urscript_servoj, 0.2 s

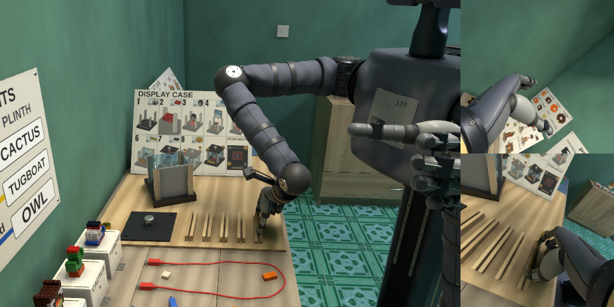R joints 90 13 -125 114 87 -96 -138, 363 -147 33, 25 -11 -96, -42 -91 -1, 43, tips 15 7 125, 15 87 125, 6 44 69, -10 40 61, -21 39 55. L joints 25 19 16 140 0 -65 95, 516 364 481, 95 -28 14, -25 -95 -21, 96, tips 15 12 123, 21 -106 124, 4 -106 125, -13 -107 122, -28 -104 102. Torso joints 693. Base. Camera 792 610 608, -37 -84 -40, -92 40 3
servoj([1.5758, 0.2274, -2.1760, 1.9883, 1.5249, -1.6757, -2.4030]) # right
rq_move(140) # right
set_thumb([0.015, 0.007, 0.125]) # right
set_index([0.015, 0.087, 0.125]) # right
set_middle([0.006, 0.044, 0.069]) # right
set_ring([-0.010, 0.040, 0.061]) # right
set_little([-0.021, 0.039, 0.055]) # right
servoj([0.4338, 0.3367, 0.2811, 2.4385, -0.0069, -1.1352, 1.6619]) # left
rq_move(0) # left
set_thumb([0.015, 0.012, 0.123]) # left
set_index([0.021, -0.106, 0.124]) # left
set_middle([0.004, -0.106, 0.125]) # left
set_ring([-0.013, -0.107, 0.122]) # left
set_little([-0.028, -0.104, 0.102]) # left
set_torso([0.693])
set_base([0.000, 0.000, 0.0000])

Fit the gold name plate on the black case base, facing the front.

servoj([1.5871, 0.2314, -2.1675, 1.9984, 1.5357, -1.6833, -2.4027]) # right
rq_move(180) # right
set_thumb([0.015, 0.019, 0.124]) # right
set_index([0.016, 0.075, 0.125]) # right
set_middle([0.006, 0.044, 0.066]) # right
set_ring([-0.010, 0.040, 0.058]) # right
set_little([-0.021, 0.040, 0.053]) # right
set_base([0.000, 0.000, -0.0001])
